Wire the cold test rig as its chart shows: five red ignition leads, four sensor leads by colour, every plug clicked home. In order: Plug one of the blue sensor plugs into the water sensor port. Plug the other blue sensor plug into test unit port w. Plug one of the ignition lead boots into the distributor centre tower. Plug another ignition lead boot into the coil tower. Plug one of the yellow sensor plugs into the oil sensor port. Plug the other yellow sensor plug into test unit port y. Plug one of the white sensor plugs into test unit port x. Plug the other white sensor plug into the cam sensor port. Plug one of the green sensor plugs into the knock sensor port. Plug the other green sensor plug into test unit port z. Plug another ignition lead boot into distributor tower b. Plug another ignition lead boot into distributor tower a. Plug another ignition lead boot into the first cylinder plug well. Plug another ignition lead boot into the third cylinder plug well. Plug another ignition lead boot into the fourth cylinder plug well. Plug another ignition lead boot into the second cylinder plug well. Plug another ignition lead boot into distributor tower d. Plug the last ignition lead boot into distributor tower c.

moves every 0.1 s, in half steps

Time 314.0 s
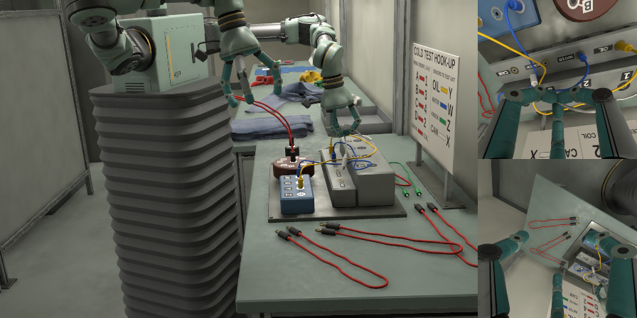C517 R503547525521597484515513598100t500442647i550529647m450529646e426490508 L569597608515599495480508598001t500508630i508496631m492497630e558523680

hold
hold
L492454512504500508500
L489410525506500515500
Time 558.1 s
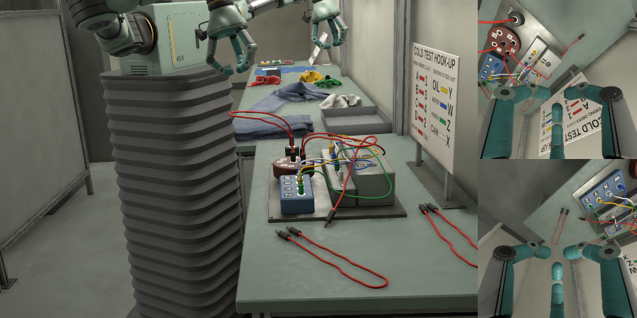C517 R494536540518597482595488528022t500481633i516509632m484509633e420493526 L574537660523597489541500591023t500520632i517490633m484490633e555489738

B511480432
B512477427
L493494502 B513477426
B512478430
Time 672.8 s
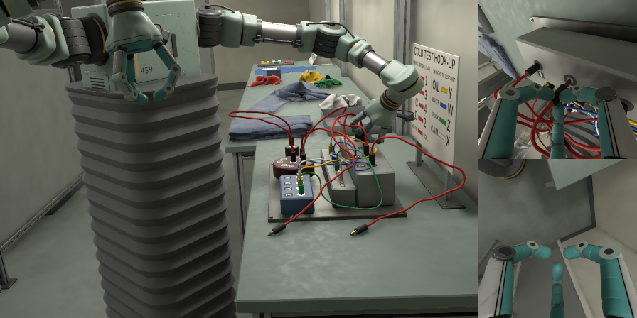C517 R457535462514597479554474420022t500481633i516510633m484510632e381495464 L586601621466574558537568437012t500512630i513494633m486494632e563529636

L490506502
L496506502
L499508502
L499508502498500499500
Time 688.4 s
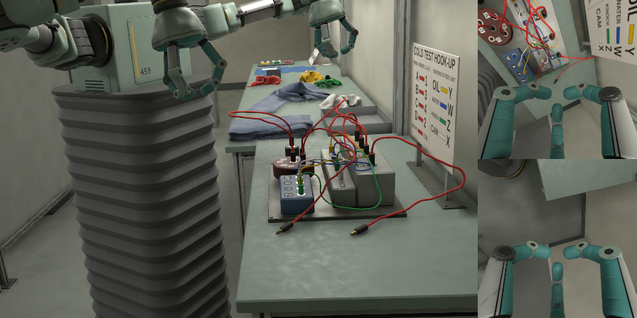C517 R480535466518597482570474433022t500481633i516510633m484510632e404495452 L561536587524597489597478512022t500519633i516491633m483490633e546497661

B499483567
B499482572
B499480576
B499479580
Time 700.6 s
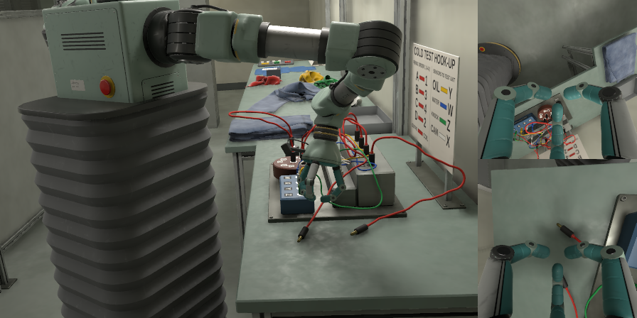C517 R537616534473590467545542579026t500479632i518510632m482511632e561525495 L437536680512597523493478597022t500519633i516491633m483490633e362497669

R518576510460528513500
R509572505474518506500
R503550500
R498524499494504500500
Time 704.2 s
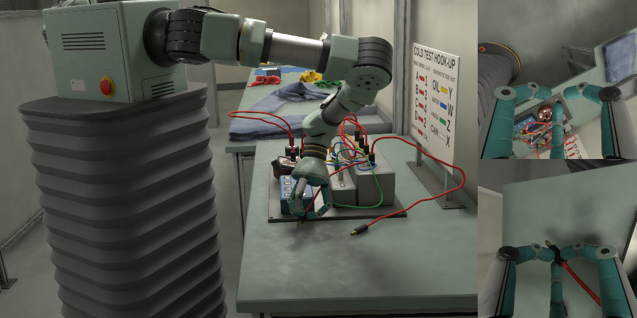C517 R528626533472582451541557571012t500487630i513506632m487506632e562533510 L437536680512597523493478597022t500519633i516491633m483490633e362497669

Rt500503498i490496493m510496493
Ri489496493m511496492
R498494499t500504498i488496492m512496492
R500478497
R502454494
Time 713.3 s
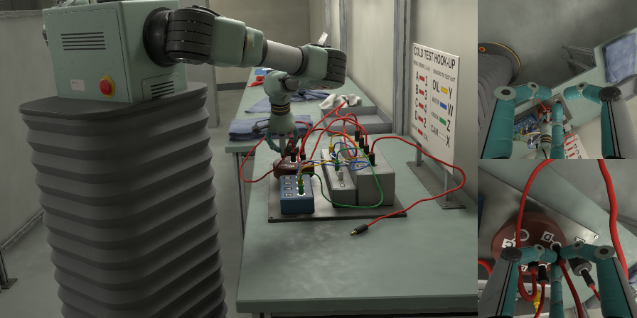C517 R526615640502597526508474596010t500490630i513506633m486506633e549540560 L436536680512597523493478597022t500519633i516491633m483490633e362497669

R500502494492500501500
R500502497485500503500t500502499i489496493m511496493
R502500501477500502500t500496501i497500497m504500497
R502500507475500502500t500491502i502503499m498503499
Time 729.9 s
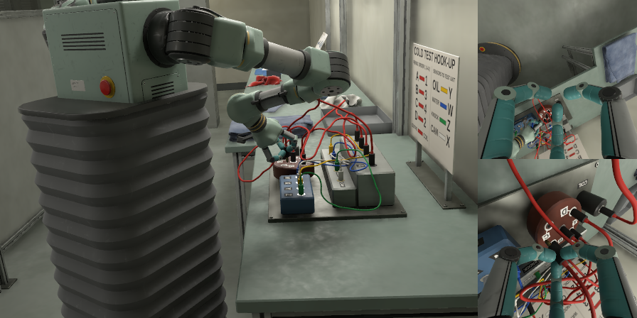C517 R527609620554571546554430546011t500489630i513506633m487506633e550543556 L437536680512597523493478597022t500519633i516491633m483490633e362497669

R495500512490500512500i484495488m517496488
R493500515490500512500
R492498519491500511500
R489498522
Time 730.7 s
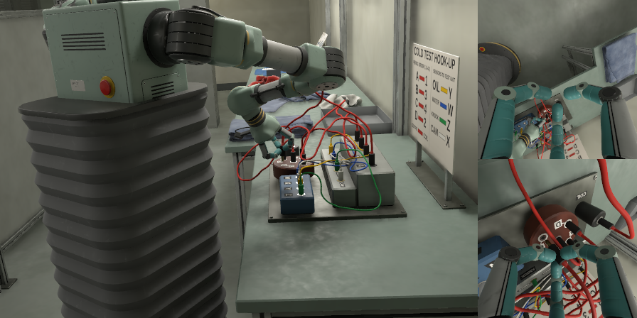C517 R525609626548578541559437551011t500489630i513506633m487506633e548540561 L437536680512597523493478597022t500519633i516491633m483490633e362497669

hold
hold
R501496493
R504496485
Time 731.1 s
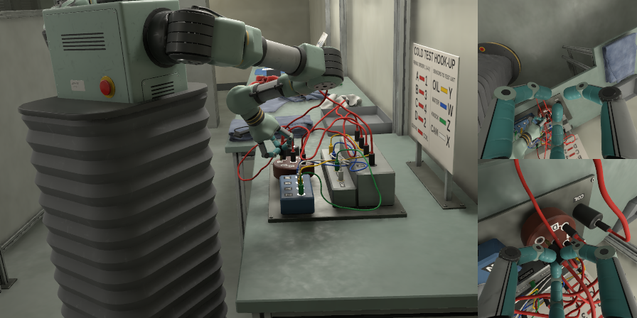C517 R524609628548578541559437551011t500489630i513506633m487506634e548540563 L437536680512597523493478597022t500519633i516491633m483490633e362497669

R506498481
R504498483
R503498487
hold
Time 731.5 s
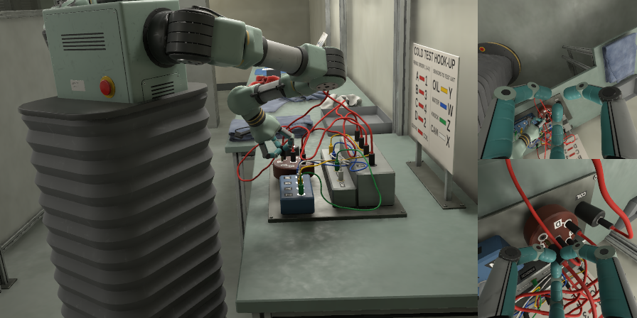C517 R525609626548578541559437551011t500489630i513506633m487506634e549540561 L437536680512597523493478597022t500519633i516491633m483490633e362497669

hold
hold
R495502496
R494508495e496502505
R497512495
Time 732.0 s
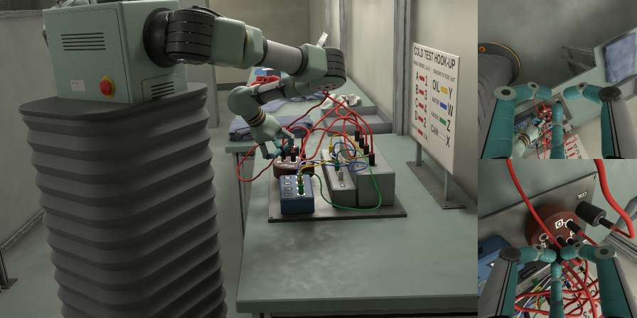C517 R525609625548578541559437551011t500489630i513506633m487506634e549541561 L437536680512597523493478597022t500519633i516491633m483490633e362497669

R502512494
R508510496
R508510496
R507508498
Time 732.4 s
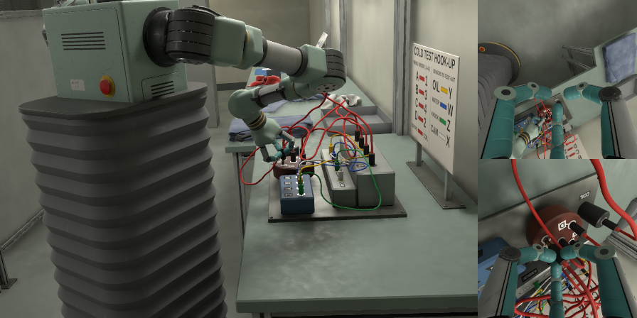C517 R525612625548578541559437551011t500489630i513506633m487506634e549541560 L437536680512597523493478597022t500519633i516491633m483490633e362497669

R503508497
R500508497
R498510496
R498508496492500509500
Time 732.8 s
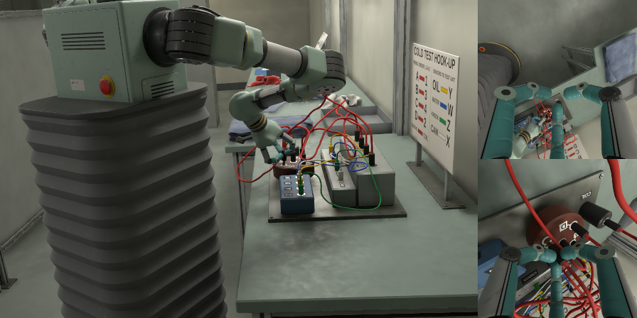C517 R526613625548578541559437550010t500490630i513506633m486505634e548542560 L436536680512597523493478597022t500519633i516491633m483490633e362497669

R497506495484500518500
R497502495478500526500
R497502495475500529500i485492490m516493489
R497502495477500530500t500504498
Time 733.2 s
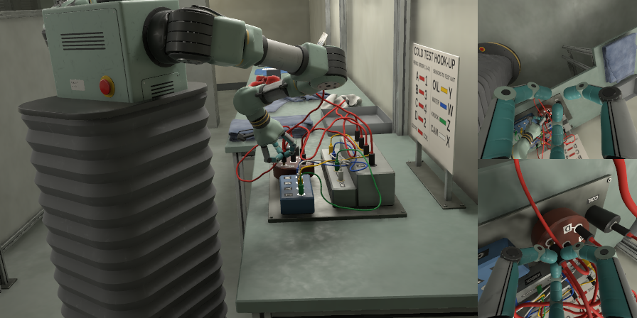C517 R525614625540586533565448556010t500491629i513507633m486505634e550539560 L436536680512597523493478597022t500519633i516491633m483490633e362497669

R495502493476500532500e509472502
R495502493476500532500
R495502493475500529500
R495502493482500521500i485493490
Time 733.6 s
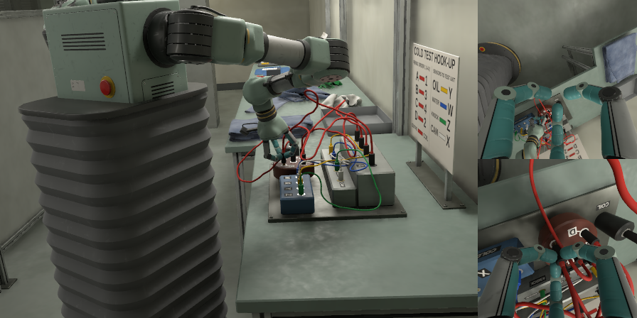C517 R525615624527593523571464561010t500491630i513506633m486505634e551535560 L437536680512597523493478597022t500519633i516491633m483490633e362497669

Ri486494491m515495491
Rt500503498
Ri487494492m514495491
hold
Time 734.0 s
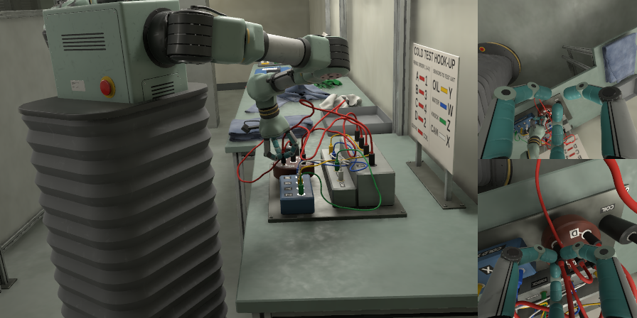C517 R525615624521596517573473563010t500491630i513506633m486505634e551534560 L437536680512597523493478597022t500519633i516491633m483490633e362497669

Ri488495493m513496492
hold
Rt500502499
hold
Rm513496493
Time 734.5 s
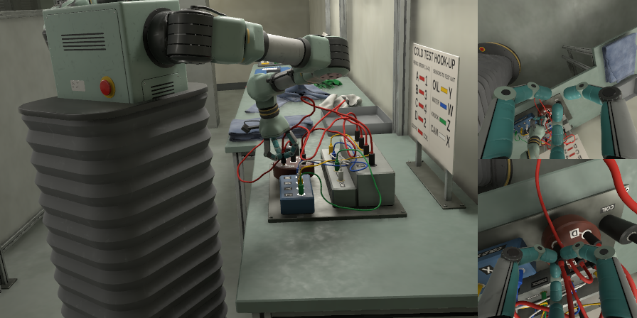C517 R524615624521596517573473563010t500491630i513506633m486505634e551534560 L437536680512597523493478597022t500519633i516491633m483490633e362497669

R498502493495500506500t500500499i490496494m511497494
R500502494490500512500t500496501i496499497m505501497
R501502498486500517500t500492502i502502499m499504498
R506500502483500520500t500491502i503503499m498504498
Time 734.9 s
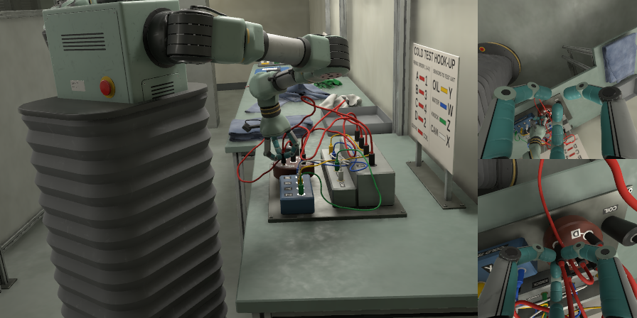C517 R524615624516598514574479564014t500487631i514507633m486506633e551533560 L436536680512597523493478597022t500519633i516491633m483490633e362497669

R510500506483500520500m498504499
R512496508486500517500i502502500m498503500
R510496506491500513500
Ri502502501m500500501
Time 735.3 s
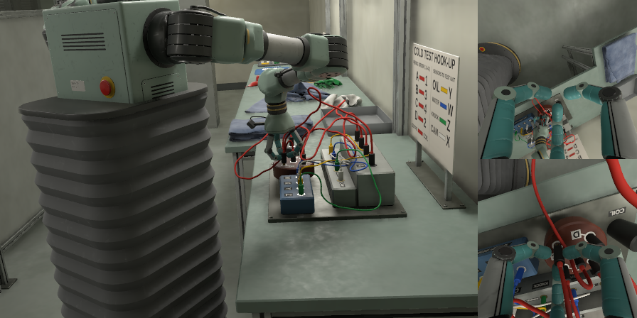C517 R526615625507600505576491565022t500481632i516509632m483510632e551533562 L437536680512597523493478597022t500519633i516491633m483490633e362497669

Rm500499500
R500498497t500502500i500501501m501499500
Rt500505500i497499501m505497500
Ri496498501
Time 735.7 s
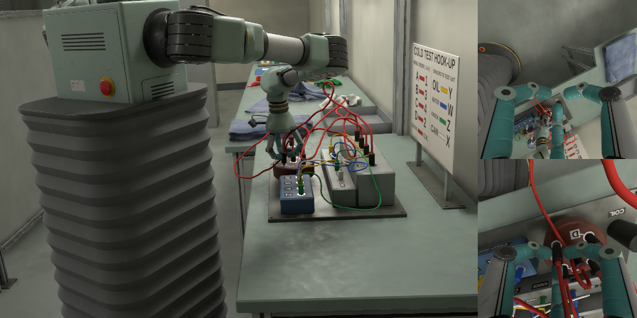C517 R526615625505600505576493565019t500483632i516509632m485509633e551533561 L437536680512597523493478597022t500519633i516491633m483490633e362497669

Rt500504500i496498500m505497500
Rt500504500i496498500m501500499
Rt500500499i498500499m503499498
Rt500508495i488494492m513493491
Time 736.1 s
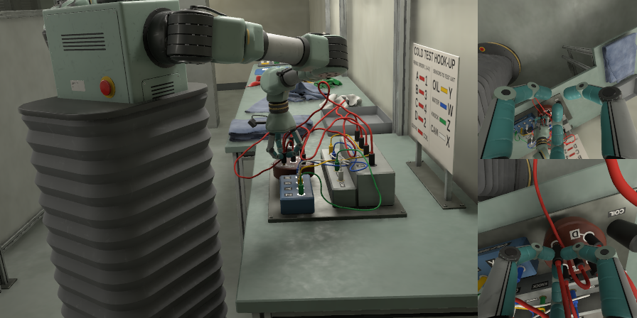C517 R526615625505600505576493565013t500487633i513507633m487508633e551533562 L437536680512597523493478597022t500519633i516491633m483490633e362497669

Rt500513490i482490485m520489484
R498498496m519489484
R498498496
R497498495
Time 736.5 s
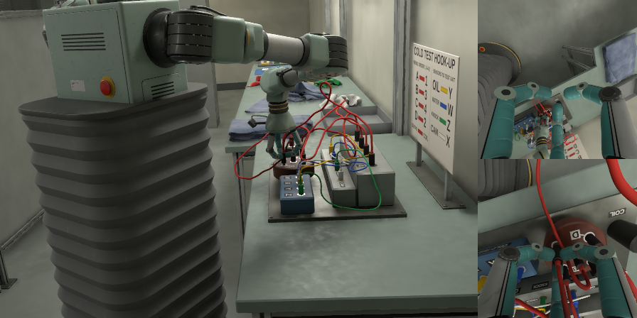C517 R526615625505600505576493565010t500487632i512506632m489507632e551533562 L437536680512597523493478597022t500519633i516491633m483490633e362497669

R497502495t500513491
R497506495m518489485
R497512495i482490485m519489484
R497518495t500515489i479489483m521488482
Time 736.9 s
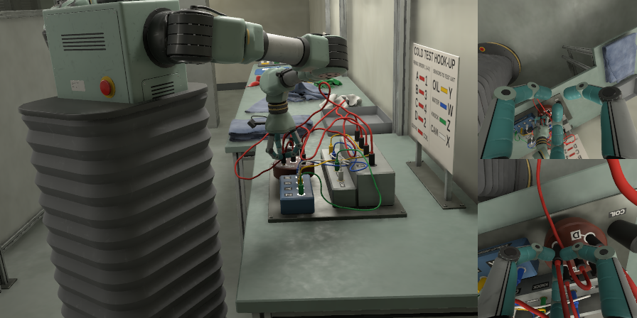C517 R525615625506600505576492565010t500487632i512506632m489507632e551533561 L437536680512597523493478597022t500519633i516491633m483490633e362497669

R498522496t500517487i477488480m523486479
R500524494t500518486i476487478m524486477
R500524494
R498522493
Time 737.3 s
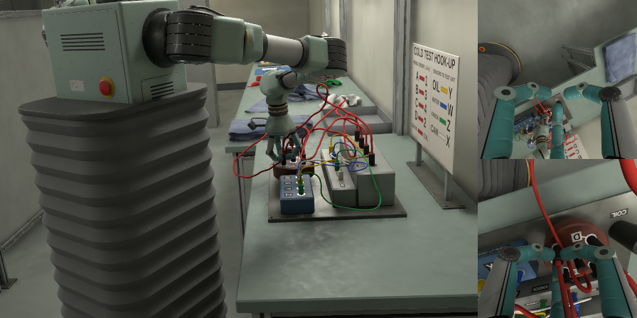C517 R525617625506600505576492565010t500487632i512506632m489507632e550534562 L436536680512597523493478597022t500519633i516491633m483490633e362497669

hold
hold
R498512493
R498506493
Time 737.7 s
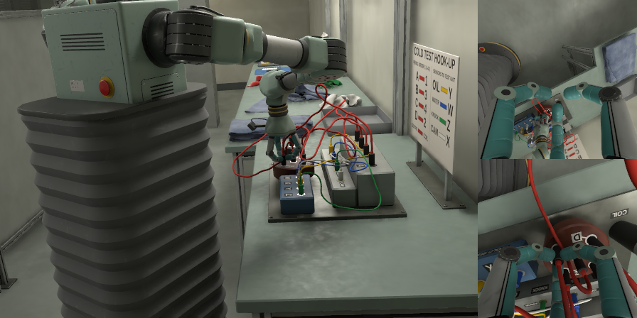C517 R525617625506600506576492565010t500487631i512507632m489507632e550535562 L436536680512597523493478597022t500519633i516491633m483490633e362497669

R498500493
R498496493
hold
hold
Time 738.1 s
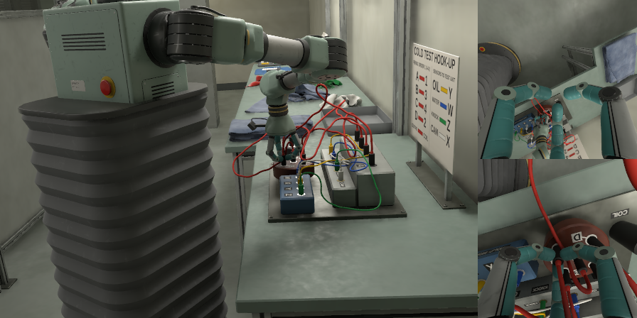C517 R525617625505600505576493565010t500488632i512506632m489507632e550534562 L437536681512597523493478597022t500519633i516491633m483490633e362497669

Rm524485477
Rt500515489i479488482m521487481
Rt500506495i489494492m510493492
Rt500497500i500500499m499500499
Rt500495500i503502500m496501500
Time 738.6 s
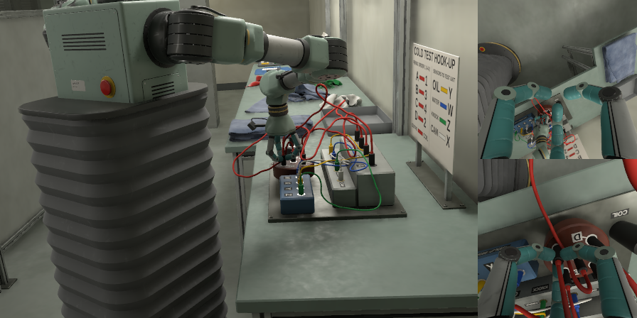C517 R525617625505600505576493565010t500488632i512507632m489507632e550534561 L437536680512597523493478597022t500519633i516491633m483490633e362497669

Rt500494501i504503501m495502500
hold
Rt500499500
Rt500499500i503502501
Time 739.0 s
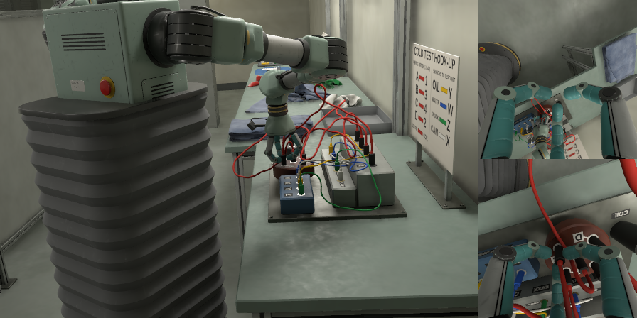C517 R525617624505600505576493565021t500482633i515509632m484509632e550534561 L436536680512597523493478597022t500519633i516491633m483490633e362497669

R500488497
R500474497
R498450496i502501501
R497430495
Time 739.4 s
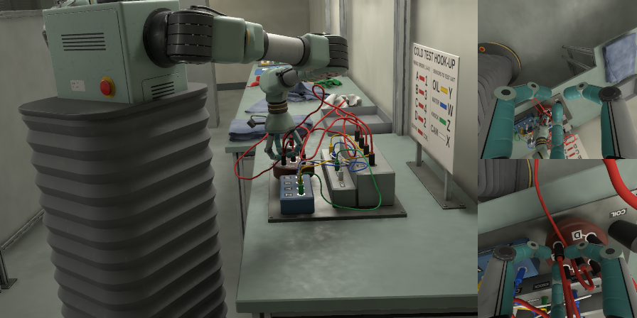C517 R525614624505600505576493565023t500481633i517510633m484509632e551532561 L437536680512597523493478597022t500519633i516491633m483490633e362497669

R494410492
R492394491i499500500
R488384487
R486376483
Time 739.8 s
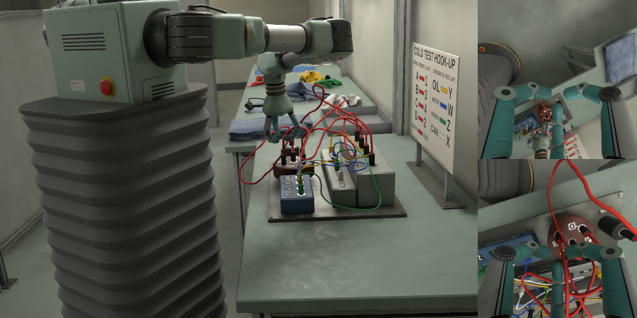C517 R524599623505600505576493565023t500481633i518510633m484509632e553521560 L437536680512597523493478597022t500519633i516491633m483490633e362497669

R484376476i499499500
R483380470
R486408473
R491444479
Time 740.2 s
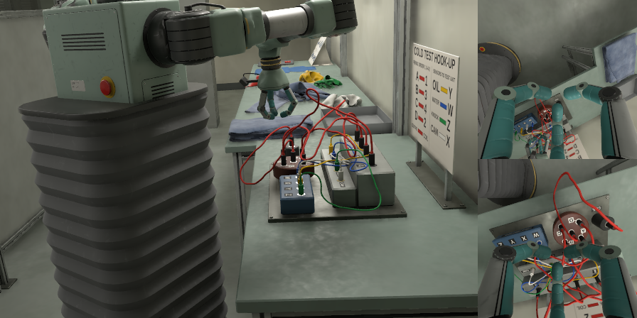C517 R521580620505600505576492565022t500481633i517509633m484509632e555507558 L437536680512597523493478597022t500519633i516491633m483490633e362497669

hold
hold
hold
hold
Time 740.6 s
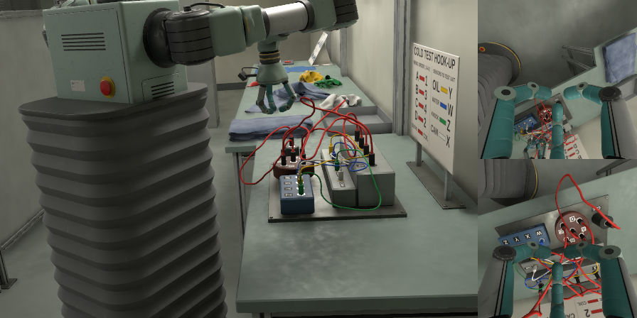C517 R521577619505600505576493565022t500481633i517509633m484509632e555505557 L437536680512597523493478597022t500519633i516491633m483490633e362497669

hold
R500476497
R501452496
R505414494501496498500
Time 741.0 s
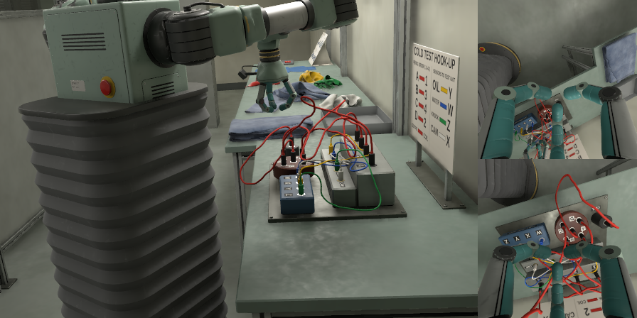C517 R521575619505600505576493565022t500481633i517509633m484509632e555503557 L437536680512597523493478597022t500519633i516491633m483490633e362497669

R510386488501490496500
R518368481501486496500
R526362472502482494500
R538368464502478494500
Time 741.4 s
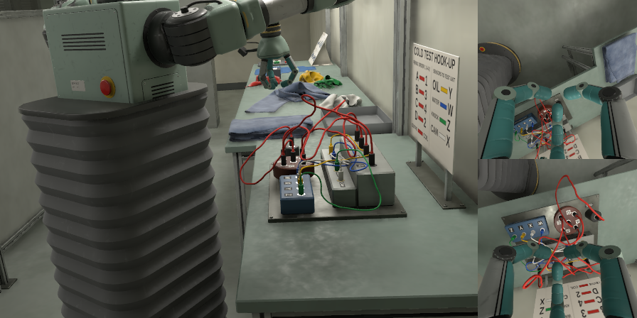C517 R523559617507600506572491569022t500481633i517509633m484509632e555490552 L437536680512597523493478597022t500519633i516491633m483490633e362497669

R549374455504476493500e509446434
R562390445503472490500
R571404437503468490500
R581426429503464487500
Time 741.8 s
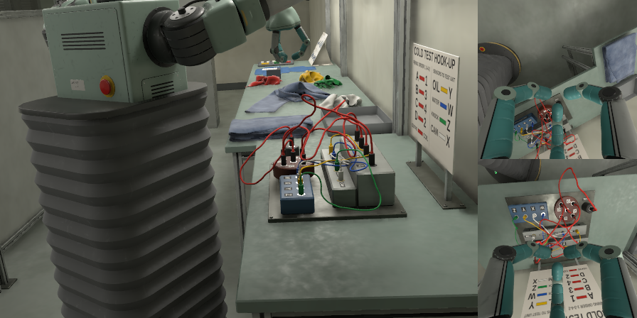C517 R533537609511599510560486579022t500481633i517509633m484509632e557482540 L437536680512597523493478597022t500519633i516491633m483490633e362497669

R587446425503460487500
R590474422503458484500
R586498426504458483500
R566520441503466484500
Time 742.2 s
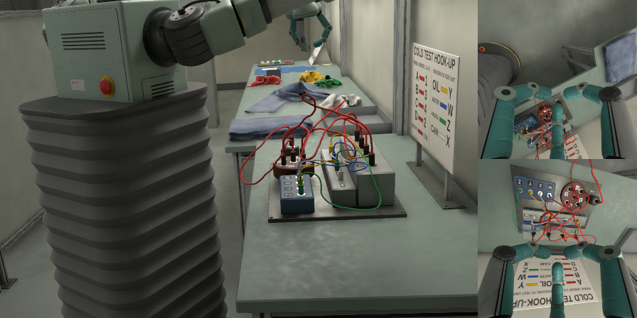C517 R545531599515598514542481589022t500481633i517509633m484509632e561485523 L437536680512597523493478597022t500519633i516491633m483490633e362497669

R545532459500474487500
R521526478
hold
hold
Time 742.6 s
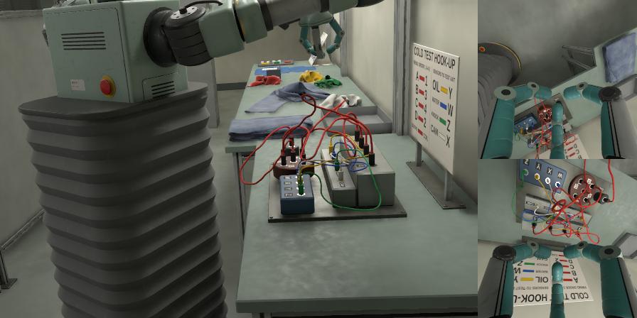C517 R553536593519597518527478594022t500481633i517509633m484509632e562491516 L437536680512597523493478597022t500519633i516491633m483490633e362497669

hold
R497498497
hold
hold
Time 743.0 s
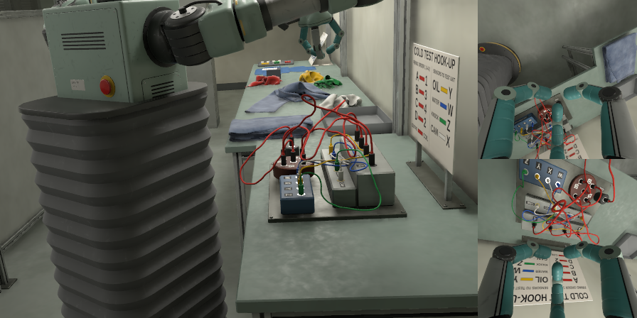C517 R553536593519597517527478594022t500481633i517509633m484509632e562491516 L437536680512597523493478597022t500519633i516491633m483490633e362497669

hold
hold
R498498499
hold
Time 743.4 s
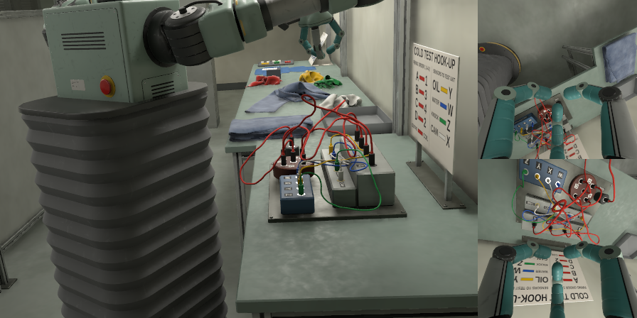C517 R553536593519597517527478594022t500481633i517509633m484509632e562491516 L437536680512597523493478597022t500519633i516491633m483490633e362497669

hold
hold
hold
hold
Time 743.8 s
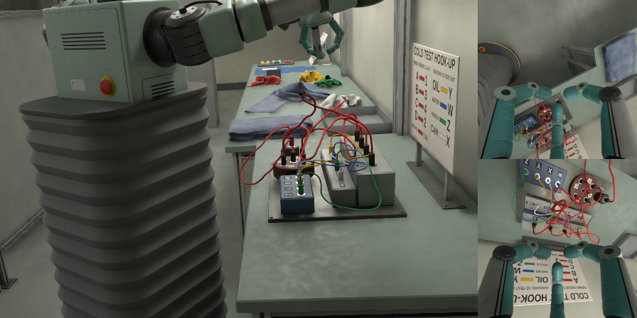C517 R553536593519597517527478594022t500481633i517509633m484509632e562491516 L437536680512597523493478597022t500519633i516491633m483490633e362497669

done
